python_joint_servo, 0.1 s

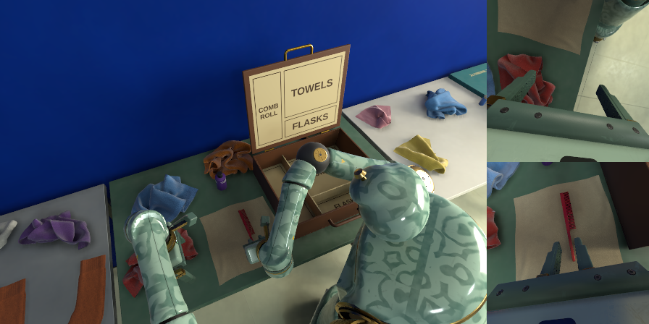R joints 132 -20 -107 91 -134 121 101, 470 85 69, 53 -37 -77, -58 -82 -1, 25. L joints 130 44 -98 76 164 -130 -42, 580 276 176, -16 -16 -97, -82 57 4, 110. Torso joints 154. Base. Camera 252 423 924, 39 -53 -75, -84 -55 -5
right.servo_j([2.298, -0.358, -1.860, 1.587, -2.330, 2.106, 1.766])
right.gripper.move(0.025)
left.servo_j([2.275, 0.767, -1.708, 1.334, 2.864, -2.270, -0.731])
left.gripper.move(0.110)
torso.move(0.154)
base.move(0.000, 0.000, 0.000)

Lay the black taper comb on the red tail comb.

right.servo_j([2.352, -0.301, -1.834, 1.636, -2.315, 2.102, 1.721])
right.gripper.move(0.033)
